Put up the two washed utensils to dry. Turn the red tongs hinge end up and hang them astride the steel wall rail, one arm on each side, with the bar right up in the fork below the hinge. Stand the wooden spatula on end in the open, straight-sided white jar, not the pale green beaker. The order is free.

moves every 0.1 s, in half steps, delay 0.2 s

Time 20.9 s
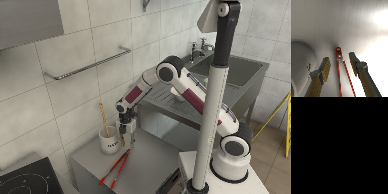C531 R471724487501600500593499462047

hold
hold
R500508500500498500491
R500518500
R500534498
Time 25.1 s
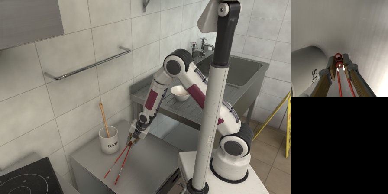C531 R475726493462590524586543473018

R479408503551472537500
R470404495553468533500
R465404488554466529500
R459406481554462527500
R454410472553460525500
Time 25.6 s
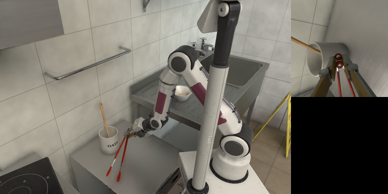C531 R471709494436565541574567508018

R450414459551456525500
R450418449549454524500
R453422440547452524500
R458426432547452524500
R468430424547450524500
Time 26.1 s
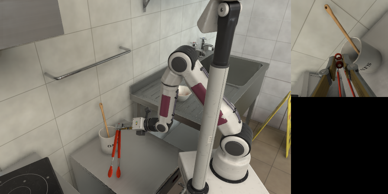C531 R461690487415536538552566554018

R475434419547450524500
R482440412547450522500
R487448407545450522500
R494458402545450520500
R500466401545450520500
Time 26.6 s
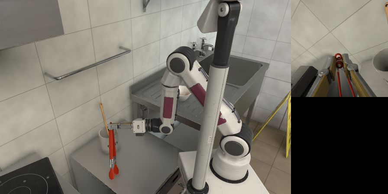C531 R454676470402512512517546587018

R506474400545450520500
R512478405543448519500
R514468417539450519500
R515450436535454520500
R512418462529462523500
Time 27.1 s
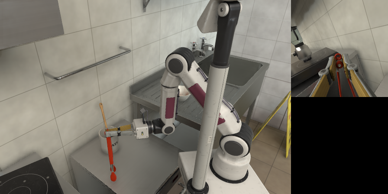C531 R455669448402500478478514597018

R508388487522468524500
R505362507518474525500
R501348516518476525500
R501340520518480525500
R503336521518482523500
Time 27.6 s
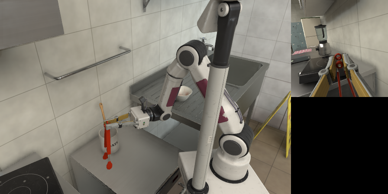C531 R457651442411492455455492589018

R505336519517482521500
R509336518517482521500
R512336516517480521500
R514336516517480521500
R514336514517482519500
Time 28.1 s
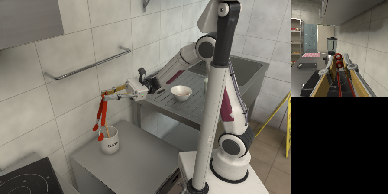C531 R458613447422486439444471578018

R514338512519484519500
R513338510521488520500
R505340507523490520500
R488348502525494518500
R467362501524498516500
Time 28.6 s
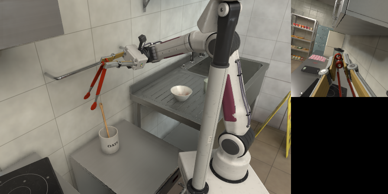C531 R461578450433487427440453564018

R445390499520504513500
R433418501517506509500
R437452502511508506500
R447476501506506503500
R467492501
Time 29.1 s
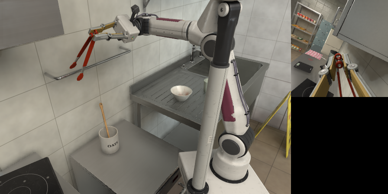C531 R452554450434494425444438554018

hold
R496500501500502500500
hold
hold
R493504505
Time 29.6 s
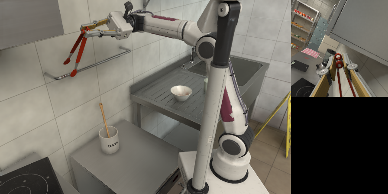C531 R446552450432494427446437555018

R486508510498502498500
R470518521497504493500
R458524532493506491500
R445532542490506488500
R438536546486506486500
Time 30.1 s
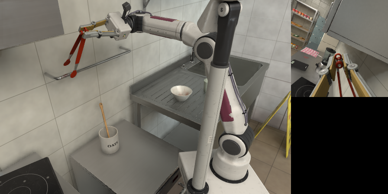C531 R443554452431496428445439557018

R431540551485506483500
R430544553483506481500
R430550553481506479500
R433556552481506479500
R437564550481506479500
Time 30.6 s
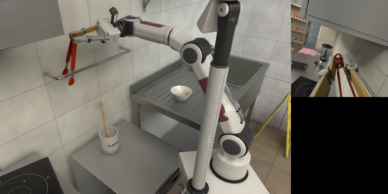C531 R430562463428497431440452564018

R444568547483506479500
R450570542483506479500
R455570537483506479500
R463568530485506479500
R469564525487506482500
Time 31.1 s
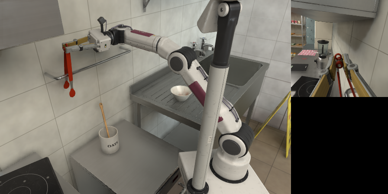C531 R418574472425500434437470571018

R478558521488504484500
R483550517488504486500
R488538512492502489500
R492526509495502493500
R495514503497500495500
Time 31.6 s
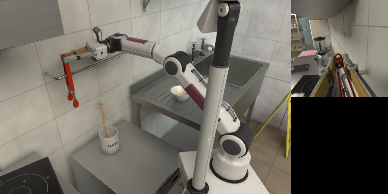C531 R412589478423503436436487576018

hold
hold
hold
R500504502
R500510502500500500500
R499516504498498500500
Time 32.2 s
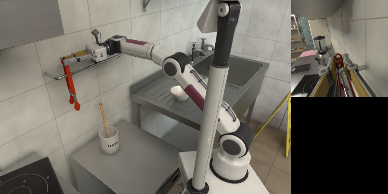C531 R411591479423504436436491576018

R497522504496496499500
R497520504496496499500
R498516502496498499500
R500508502
hold
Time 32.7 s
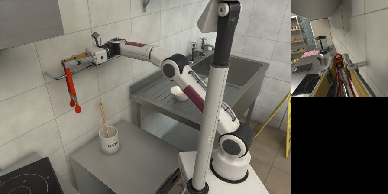C531 R411595479425503434434494575018

hold
R498502500500500500526
hold
hold
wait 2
R500500500
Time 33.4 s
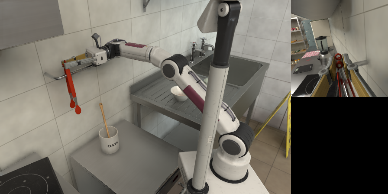C531 R411595479425503434434495575018

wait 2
R505496505
R511494508
R524488514
R536484516
R553480513
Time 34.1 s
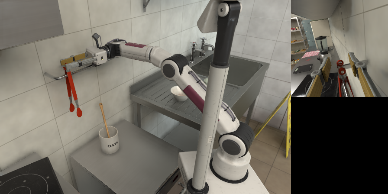C531 R411595480425503434434494575044

R566478503
R581480487
R589482474
R588486468
R579488466
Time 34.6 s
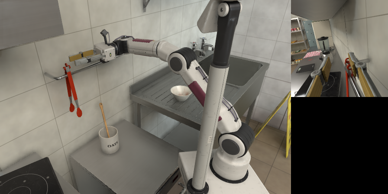C531 R422591481424502435435494575044

R559492473
R542494481
R522498489
hold
hold
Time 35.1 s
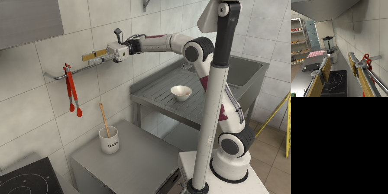C531 R438589475424502435435494576044

R500500500
hold
hold
hold
hold
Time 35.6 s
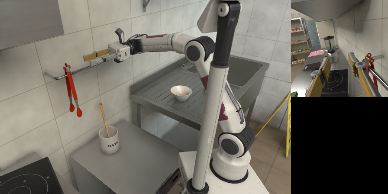C531 R439589475425503434434494575044

hold
hold
hold
hold
hold
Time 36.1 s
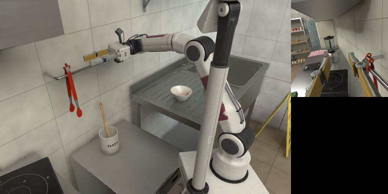C531 R439589475425503434434494575044

done
